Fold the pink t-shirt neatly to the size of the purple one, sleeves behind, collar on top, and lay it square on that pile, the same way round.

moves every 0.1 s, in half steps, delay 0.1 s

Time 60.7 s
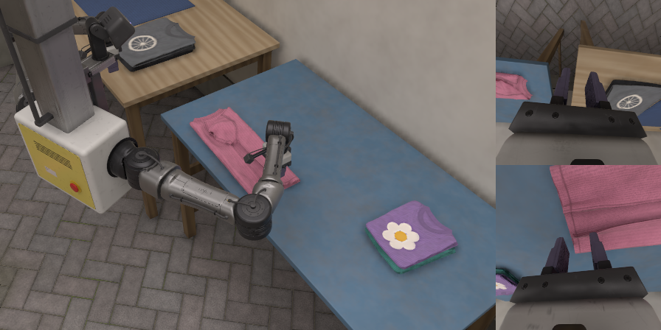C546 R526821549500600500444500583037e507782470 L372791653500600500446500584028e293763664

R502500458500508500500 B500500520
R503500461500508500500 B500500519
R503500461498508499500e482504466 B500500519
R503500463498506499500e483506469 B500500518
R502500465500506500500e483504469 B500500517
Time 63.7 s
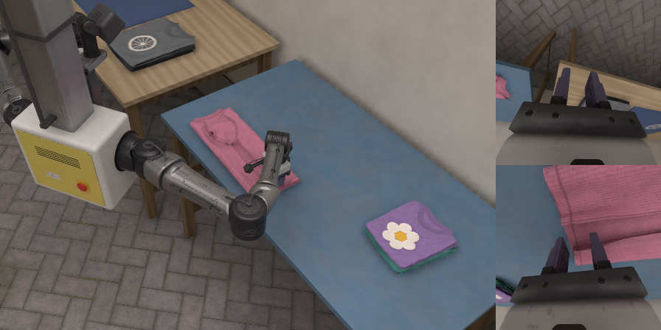C546 R526832548500600500444500583037e503782470 L350791652500600500431500572028e271763648

R499528497
R499524497
R501520498
R501514498e502506501
R501508498e500508500
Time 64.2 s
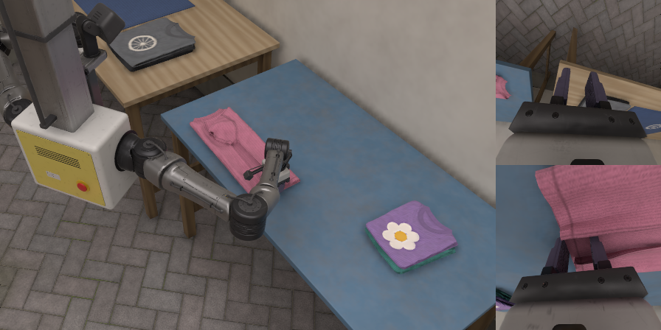C546 R526839547500600500445500583037e503782469 L350791652500600500431500572028e271763648

hold
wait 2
R498506499500500500490
R498506499500500500490
R499506497499500502490
R498506499499500502490
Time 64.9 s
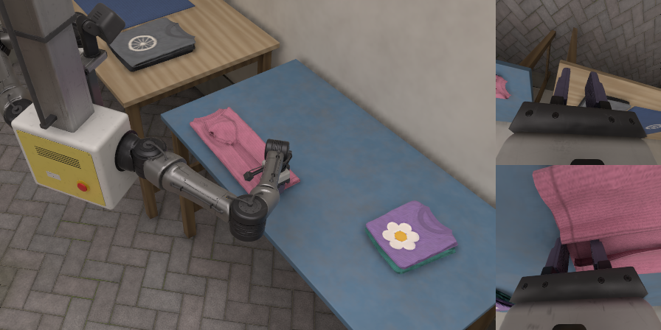C546 R526840547500600500445500583035e503783469 L350791652500600500431500572028e271763648

R497506501500500500490
R497506501500500500490
R497506501500500500490
R497506501500500500490
R498506499500500500491
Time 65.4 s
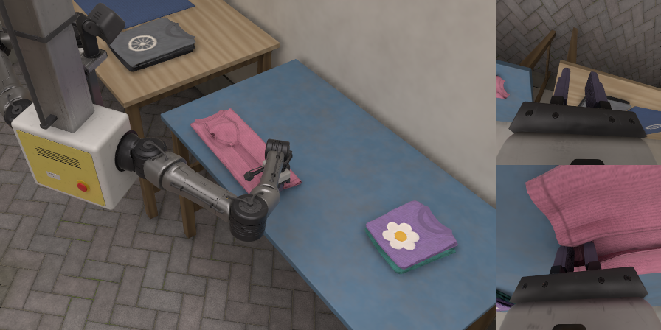C546 R526840547500600500445500583018e503783469 L350791652500600500431500572028e271763648

R498506499499500502493
R498506499499500502495
hold
hold
hold
